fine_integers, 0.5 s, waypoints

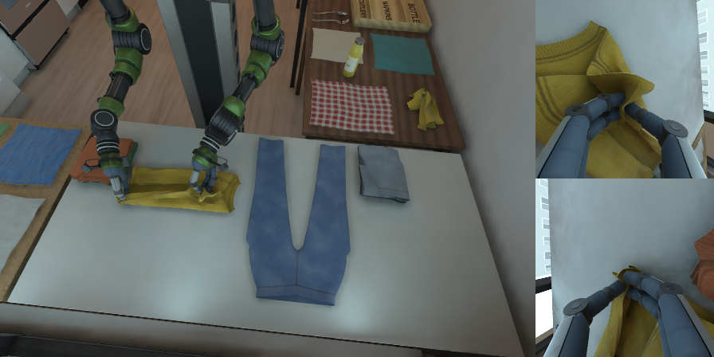R 510 -159 37, 54 13 -83, -73 -42 -54, 0, tips 0 -6 143, 12 6 145, -12 7 145. L 462 96 52, 55 -12 -83, 69 -49 53, 0, tips 0 7 142, 12 -7 145, -12 -8 144. Base. Camera 826 329 838, -48 -2 -88, -11 99 3
50981,-15909,3744,-22787,13817,-5795,0,0,-639,14295,1152,626,14487,-1151,695,14539,46194,9644,5228,23405,13099,6205,0,0,724,14226,1151,-745,14457,-1152,-812,14426,0,0,0

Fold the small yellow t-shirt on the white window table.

50970,-15913,3729,-22787,13817,-5784,1713,0,-1730,14539,1152,1607,14645,-1152,1556,14666,46209,9656,5221,23406,13098,6203,1685,0,1699,14570,1151,-1598,14685,-1152,-1596,14658,-1,-2,0
